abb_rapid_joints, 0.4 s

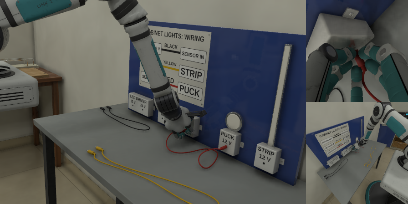R joints 24 58 97 -71 -36 -115, 717 -136 859, 70 30 -65, -72 29 -63, 20, tips 0 -16 147, 17 -5 147, 13 16 147, -11 14 147, -15 -5 147. Torso joints 752. Base. Camera -113 -912 1301, 62 73 -29, 77 -64 5
MoveAbsJ [23.8,57.8,97.3,-70.7,-36.3,-114.9], vmax, fine, tool0;
g_MoveTo 20.2;
Set_thumb [0.0,-16.1,146.8];
Set_index [16.6,-5.2,146.9];
Set_middle [13.0,15.9,147.4];
Set_ring [-10.8,13.9,147.4];
Set_little [-14.5,-4.5,147.0];
Set_torso [751.7];
Set_base [0.0,0.0,0.0];

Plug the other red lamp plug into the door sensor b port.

MoveAbsJ [23.8,57.9,97.7,-70.2,-36.5,-115.7], vmax, fine, tool0;
g_MoveTo 0.0;
Set_thumb [0.0,5.2,133.6];
Set_index [-11.4,3.8,127.4];
Set_middle [-7.1,-9.5,127.5];
Set_ring [7.3,-10.3,127.3];
Set_little [12.0,3.8,127.3];
